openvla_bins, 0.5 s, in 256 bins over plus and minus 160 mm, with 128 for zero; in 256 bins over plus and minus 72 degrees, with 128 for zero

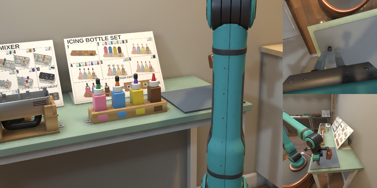R 363 -32 1504, 4 95 31, -94 14 -32, 28. Camera 506, -4 -95 -31

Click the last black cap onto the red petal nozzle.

128 145 134 128 128 128 64
